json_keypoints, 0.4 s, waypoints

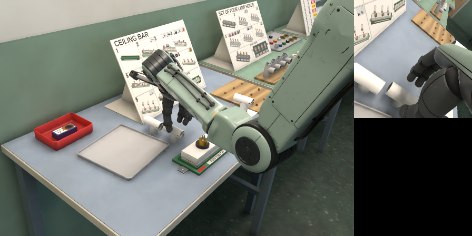R 553 -246 69, 0 0 -100, -5 -100 0, 48, tips 19 23 148, 31 90 150, 8 90 149, -13 49 80. Base. Camera 57 527 624, 47 -73 -50, -82 -57 7
{"arm": {"points": [553.5, -245.8, 188.9, 554.9, -212.0, 68.8, 551.8, -279.9, 68.9], "thumb": [19.0, 22.6, 148.4], "index": [31.0, 89.6, 150.1], "middle": [8.0, 89.9, 149.4], "ring": [-13.3, 48.6, 79.7]}, "base": [0.0, 0.0, 0.000]}

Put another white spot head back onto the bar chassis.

{"arm": {"points": [553.4, -246.3, 164.1, 554.4, -219.1, 44.1, 551.9, -273.7, 44.1], "thumb": [19.7, 28.9, 148.4], "index": [31.0, 79.1, 150.1], "middle": [8.0, 82.9, 149.4], "ring": [-13.3, 48.5, 78.9]}}
